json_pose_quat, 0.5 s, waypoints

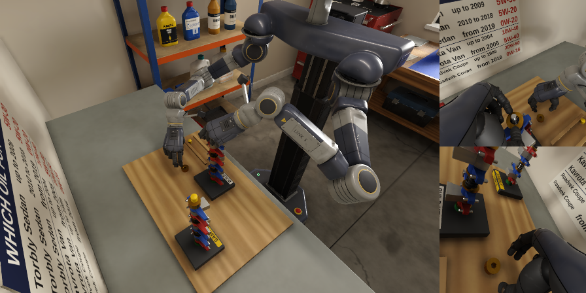R 522 -142 74, 0 0 -100, 65 76 0, 45, tips 15 17 125, 24 77 126, 6 77 125, -10 40 66, -21 39 60. L 459 9 280, -12 -45 -88, -97 26 0, 13, tips 18 -27 107, 17 -65 108, 6 -44 67, -10 -42 60, -22 -41 54. Base. Camera 792 462 808, -43 -55 -72, -79 61 1
{"right": {"position": [0.522, -0.142, 0.074], "rotation": [0.000, -0.344, -0.939, -0.002], "gripper": 0.045, "thumb": [0.015, 0.017, 0.125], "index": [0.024, 0.077, 0.126], "middle": [0.006, 0.077, 0.125], "ring": [-0.010, 0.040, 0.066], "little": [-0.021, 0.039, 0.060]}, "left": {"position": [0.459, 0.009, 0.280], "rotation": [0.192, 0.592, -0.769, 0.148], "gripper": 0.013, "thumb": [0.018, -0.027, 0.107], "index": [0.017, -0.065, 0.108], "middle": [0.006, -0.044, 0.067], "ring": [-0.010, -0.042, 0.060], "little": [-0.022, -0.041, 0.054]}, "base": [0.000, 0.000, 0.000]}

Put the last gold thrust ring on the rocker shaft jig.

{"right": {"thumb": [0.015, 0.016, 0.125], "index": [0.024, 0.076, 0.126]}, "left": {"position": [0.460, 0.009, 0.271], "gripper": 0.010, "thumb": [0.018, -0.029, 0.105], "index": [0.017, -0.062, 0.107], "middle": [0.006, -0.044, 0.068], "little": [-0.021, -0.041, 0.054]}}
